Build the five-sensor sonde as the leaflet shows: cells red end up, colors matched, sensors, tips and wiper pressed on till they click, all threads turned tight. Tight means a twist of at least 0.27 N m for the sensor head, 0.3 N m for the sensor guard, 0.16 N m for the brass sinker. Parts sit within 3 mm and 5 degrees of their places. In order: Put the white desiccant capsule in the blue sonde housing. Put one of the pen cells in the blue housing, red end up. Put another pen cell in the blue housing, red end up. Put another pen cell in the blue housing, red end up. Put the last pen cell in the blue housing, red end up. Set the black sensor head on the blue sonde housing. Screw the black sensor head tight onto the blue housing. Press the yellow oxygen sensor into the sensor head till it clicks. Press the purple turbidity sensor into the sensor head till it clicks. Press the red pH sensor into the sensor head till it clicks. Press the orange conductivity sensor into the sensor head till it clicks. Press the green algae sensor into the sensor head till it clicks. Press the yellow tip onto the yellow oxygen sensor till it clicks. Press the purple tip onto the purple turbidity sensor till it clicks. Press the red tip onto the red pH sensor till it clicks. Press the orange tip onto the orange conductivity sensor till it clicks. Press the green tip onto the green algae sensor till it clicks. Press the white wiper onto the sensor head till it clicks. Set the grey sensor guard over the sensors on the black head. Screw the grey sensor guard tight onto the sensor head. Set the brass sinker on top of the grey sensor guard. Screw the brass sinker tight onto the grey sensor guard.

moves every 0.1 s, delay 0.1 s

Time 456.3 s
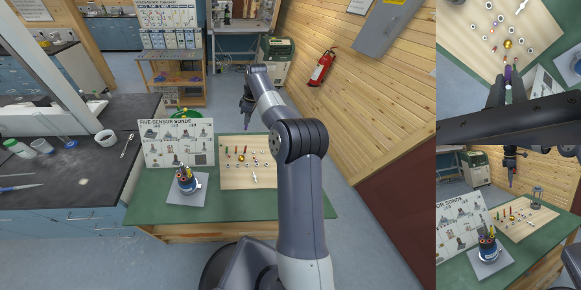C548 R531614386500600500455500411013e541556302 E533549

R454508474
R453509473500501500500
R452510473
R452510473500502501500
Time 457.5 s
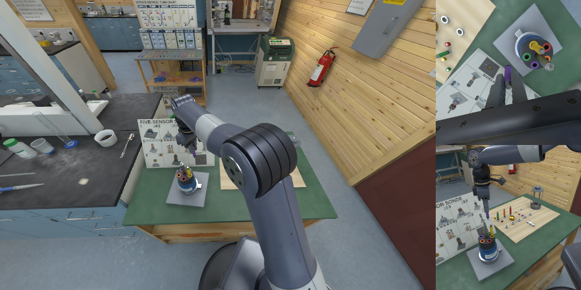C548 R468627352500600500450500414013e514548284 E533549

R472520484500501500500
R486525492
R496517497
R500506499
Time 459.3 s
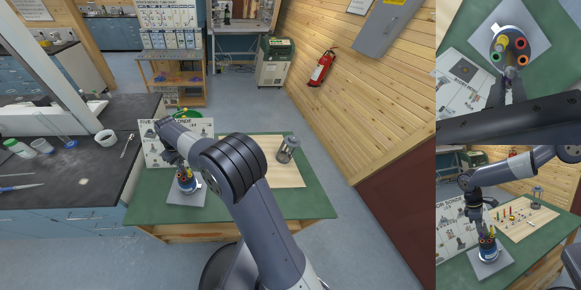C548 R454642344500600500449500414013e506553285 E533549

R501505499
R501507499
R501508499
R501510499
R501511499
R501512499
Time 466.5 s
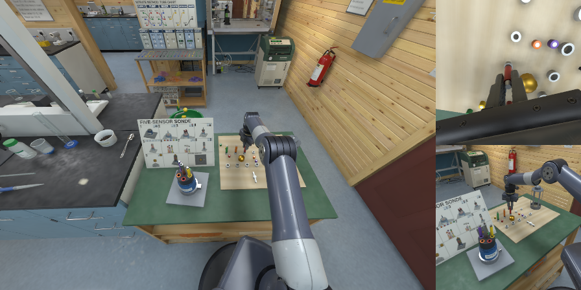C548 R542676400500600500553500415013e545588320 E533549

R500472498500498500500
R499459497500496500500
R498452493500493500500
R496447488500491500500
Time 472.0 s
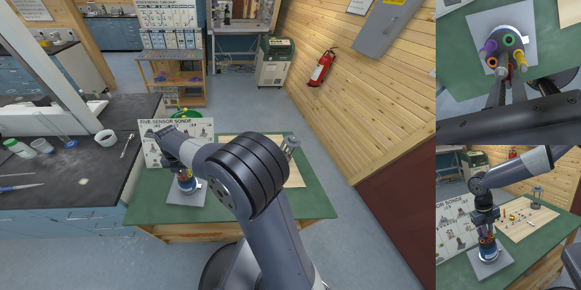C548 R458643332500600500600500498013e509545277 E533549

hold
hold
R501498500
R501497500
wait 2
R501497500500500500510
R501498499
R501499499
hold
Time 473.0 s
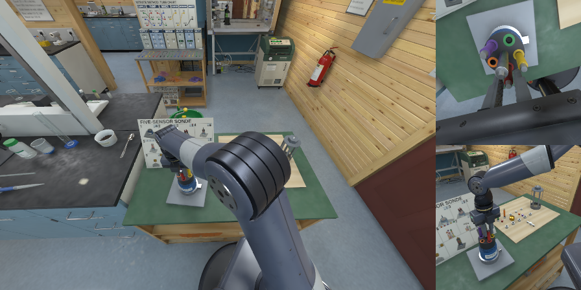C548 R458642332500600500600500498023e510545277 E533549

hold
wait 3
R501488499
R501476499
R502469500
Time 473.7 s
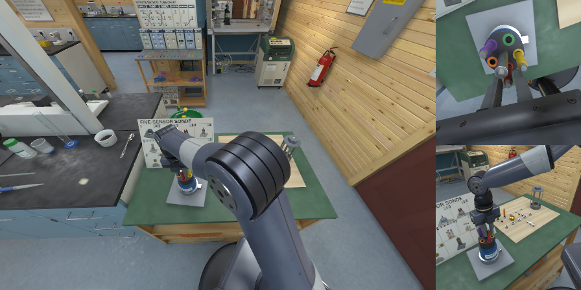C548 R458641331500600499600500498023e510545276 E533549

R507470502500501500507
R523480507500502500500
R539492513500502500500
R547502518500503500500
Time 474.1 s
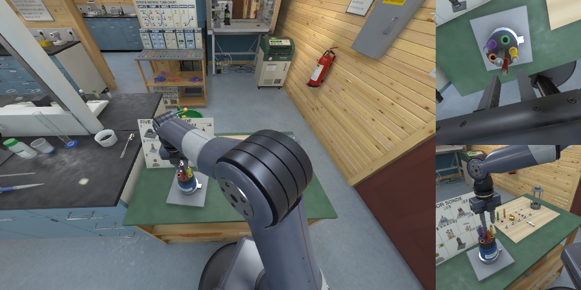C548 R463629333500600500600500497030e515541274 E533549

R549507521500503500500
R546509525500503500500
R543510529500503499500
R541510533500503499500
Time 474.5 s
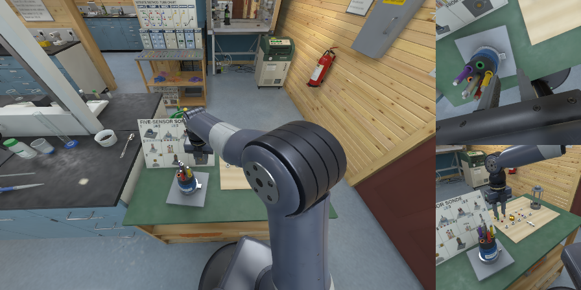C548 R483632343499600500600501493030e523539277 E533549

R539510536500503500500
R536510538501503500500
R533510540501502500500
R531510542500502500500
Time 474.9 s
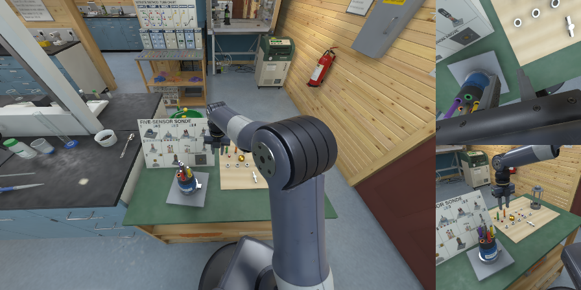C548 R500636359500600499599500488030e528544287 E533549

R530511542500503500500
R530513542501503499500
R530515541501503499500
R528519539501503500500
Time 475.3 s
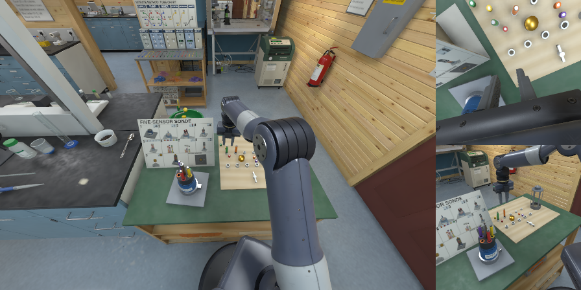C548 R513642378500600499599500484030e532556301 E533549

R527524538501503500500
R523531531501503500500
R519537525501503500500
R511536514
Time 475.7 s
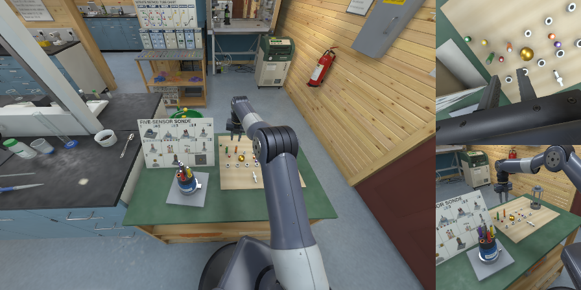C548 R524653395500600499598500480030e537573314 E533549

R504531505500501500500
R500518500
R500506499
hold
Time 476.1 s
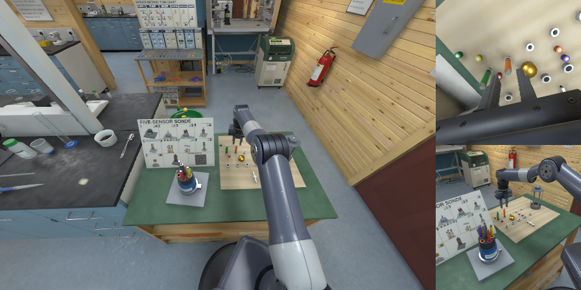C548 R527666399500600499597500478030e538584318 E533549

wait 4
R500499498
hold
hold
hold
R500509499
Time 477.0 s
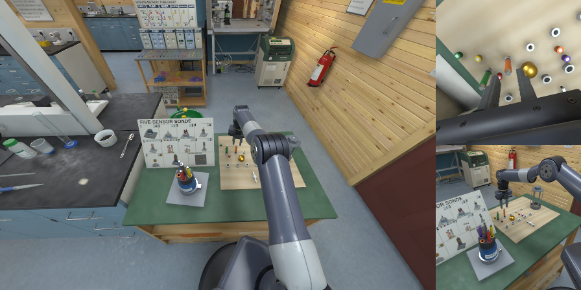C548 R527666399500600499598500478030e538584318 E533549

R500519499
R500523499
R500519499
R500511499
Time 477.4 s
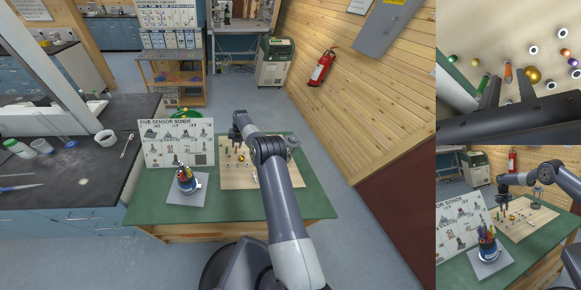C548 R527674399500600499598500478030e538587320 E533549

hold
hold
R500498498501500500470
R500499498
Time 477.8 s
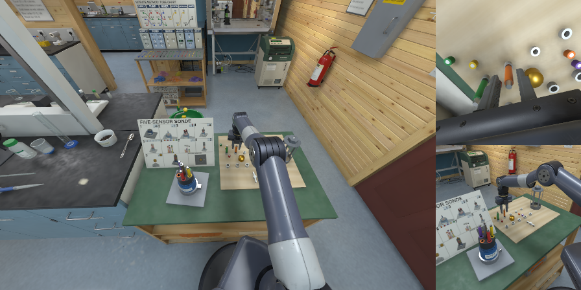C548 R527676399500600500597500478029e538589320 E533549

hold
hold
hold
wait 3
R501487499500501500500
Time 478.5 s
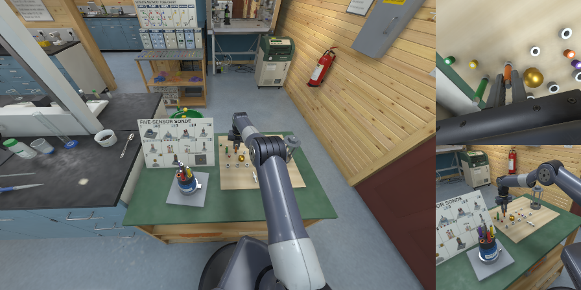C548 R527676399500600500597500478013e538588320 E533549

R500473499500502500500
R499459498500505500500
R498451497500507500500
R496445496500508500500
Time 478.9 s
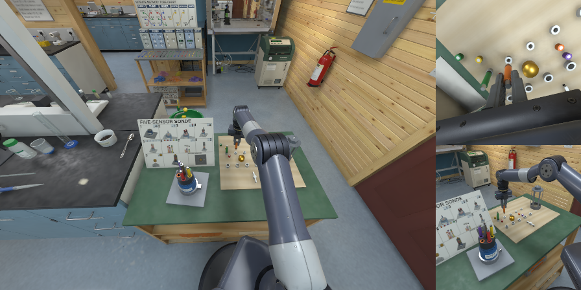C548 R527663398500600500596500472013e538583318 E533549

R494445494500509500500
R491446491500509500500
R488447489500509500500
R484448486500509500500
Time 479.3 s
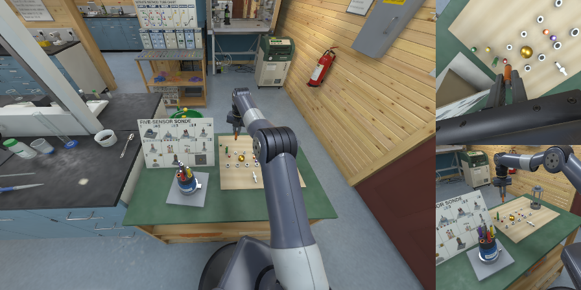C548 R523639396500600500592500460013e537572313 E533549

R481450483500509500500
R478453480499509500500
R475457478499508500500
R470460475500508500500
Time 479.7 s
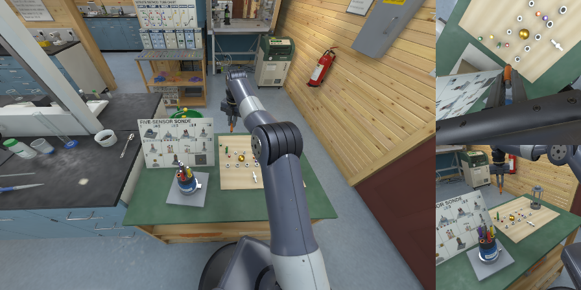C548 R514618388500600500585500448013e533563307 E533549

R468464472500509500500
R466469470500509500500
R463471469500509500500
R462472468500509500500
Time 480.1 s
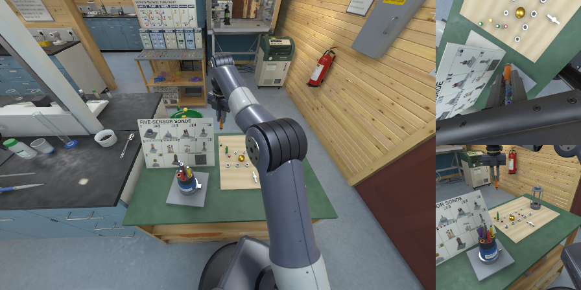C548 R499603376500600500577500437013e528554298 E533549

R463474469500508501500
R463473468500508501500
R462473467500509500500
R462475467500509500500
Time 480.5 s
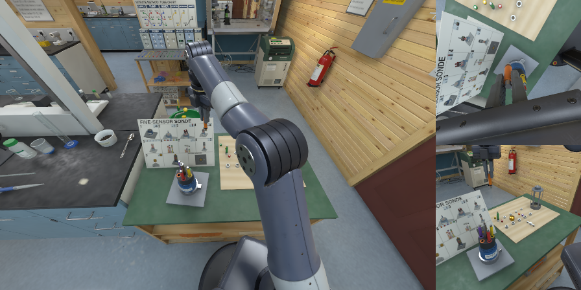C548 R483591363500600500568500427013e522549289 E533549

R462479468500509500500
R461489467500509501500
R461502467500508501500
R466519470500508500500
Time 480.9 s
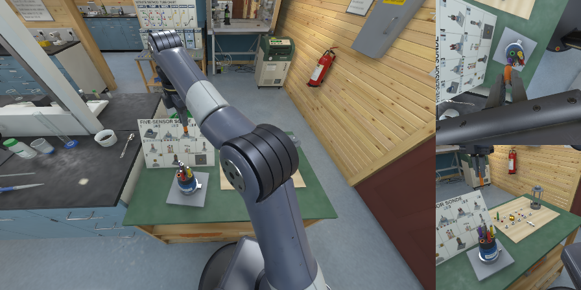C548 R466585348500600500558500418013e515546283 E533549

R472535475499509500500
R480545482500509501500
R487549488500508501500
R492552491500508501500
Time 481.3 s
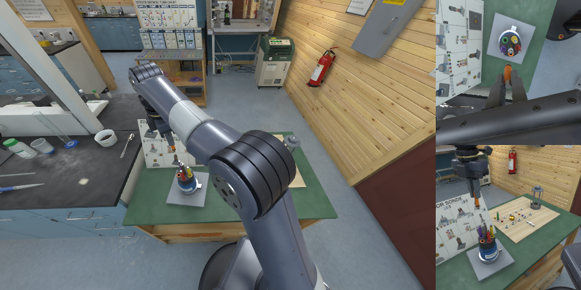C548 R454601339500600500546500411013e511544277 E533549

R495553494500509500500
R497553495500509500500
R498551497500508500500
R500544498501506501500
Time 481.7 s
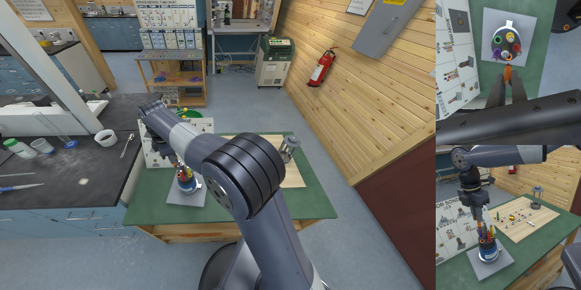C548 R452625337501600499534499406013e508546277 E533549

R501534499501504501500
R501518499
R501506499
hold
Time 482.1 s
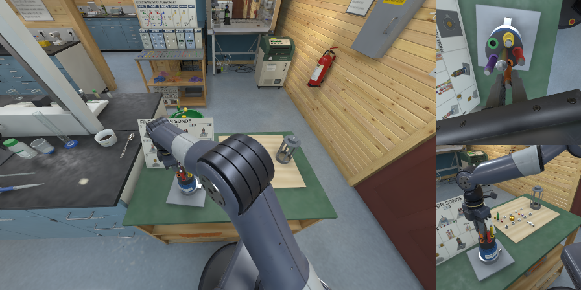C548 R451638336500600500529500404013e506549279 E533549

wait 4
R501500500
hold
hold
R501499500
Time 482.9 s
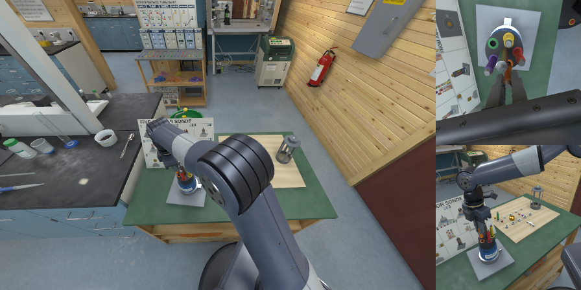C548 R451638336500600500529500404013e506549279 E533549

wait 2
R501502499
R501504499
R501505499
R501505499
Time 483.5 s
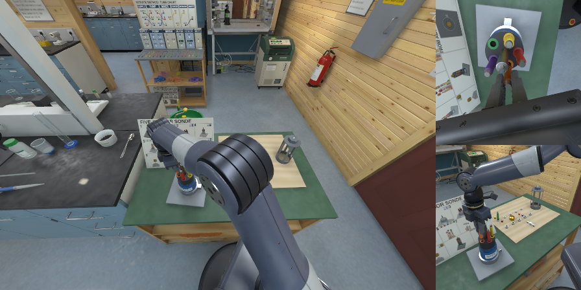C548 R452639337500600500529500404013e506549280 E533549

R501505499
R501505500
R501505500
R501504499
